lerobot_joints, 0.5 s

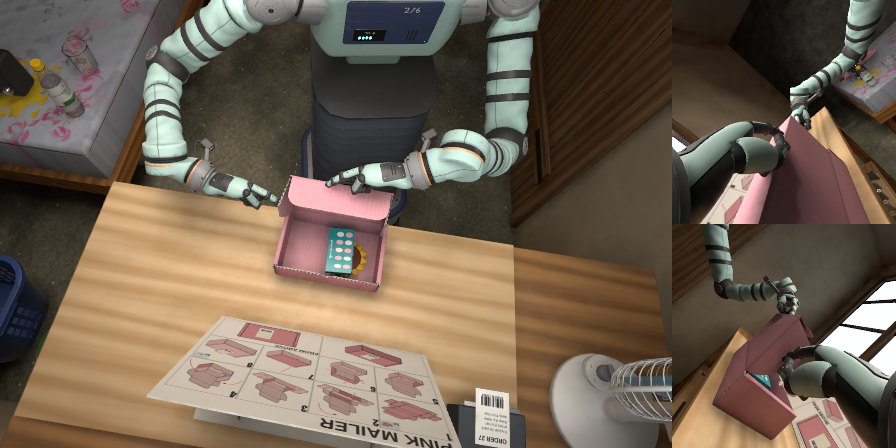R joints 8 55 10 111 134 -67 -42, 459 -279 857, 27 52 -81, 37 72 59, 0, tips 28 65 80, 25 91 102, 4 34 54. L joints 60 15 -24 105 95 -88 6, 471 -92 935, 3 -42 -90, -8 90 -43, 0, tips 28 -66 80, 24 -94 101, 5 -34 54. Torso joints 158. Base. Camera 811 -181 1600, -39 7 -92, 6 100 5
{"right_j1.pos": 8.5, "right_j2.pos": 54.8, "right_j3.pos": 10.3, "right_j4.pos": 110.6, "right_j5.pos": 134.1, "right_j6.pos": -67.3, "right_j7.pos": -41.5, "right_grip.pos": 0, "right_thumb_x.pos": 27.6, "right_thumb_y.pos": 65.4, "right_thumb_z.pos": 79.8, "right_index_x.pos": 25.2, "right_index_y.pos": 90.8, "right_index_z.pos": 102.4, "right_middle_x.pos": 4.5, "right_middle_y.pos": 34.0, "right_middle_z.pos": 53.8, "left_j1.pos": 59.9, "left_j2.pos": 15.5, "left_j3.pos": -24.1, "left_j4.pos": 105.0, "left_j5.pos": 94.7, "left_j6.pos": -88.1, "left_j7.pos": 6.0, "left_grip.pos": 0, "left_thumb_x.pos": 27.6, "left_thumb_y.pos": -65.8, "left_thumb_z.pos": 79.7, "left_index_x.pos": 23.6, "left_index_y.pos": -94.5, "left_index_z.pos": 101.1, "left_middle_x.pos": 4.7, "left_middle_y.pos": -33.6, "left_middle_z.pos": 53.6, "t1.pos": 157.6, "forward.pos": 0.0, "left.pos": 0.0, "turn_left.pos": 0.0}

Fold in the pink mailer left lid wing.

{"right_j1.pos": 20.1, "right_j2.pos": 52.8, "right_j3.pos": 0.8, "right_j4.pos": 104.0, "right_j5.pos": 141.2, "right_j6.pos": -76.4, "right_j7.pos": -44.4, "right_grip.pos": 0, "right_thumb_x.pos": 28.4, "right_thumb_y.pos": 66.0, "right_thumb_z.pos": 79.9, "right_index_x.pos": 22.5, "right_index_y.pos": 94.8, "right_index_z.pos": 101.4, "right_middle_x.pos": 4.5, "right_middle_y.pos": 33.3, "right_middle_z.pos": 54.2, "left_j1.pos": 60.2, "left_j2.pos": 15.7, "left_j3.pos": -24.7, "left_j4.pos": 104.7, "left_j5.pos": 94.6, "left_j6.pos": -88.7, "left_j7.pos": 6.1, "left_grip.pos": 0, "left_thumb_x.pos": 27.6, "left_thumb_y.pos": -65.8, "left_thumb_z.pos": 79.6, "left_index_x.pos": 23.6, "left_index_y.pos": -78.5, "left_index_z.pos": 105.1, "left_middle_x.pos": 4.7, "left_middle_y.pos": -33.6, "left_middle_z.pos": 53.7, "t1.pos": 157.2, "forward.pos": -0.1, "left.pos": 0.0, "turn_left.pos": 0.0}
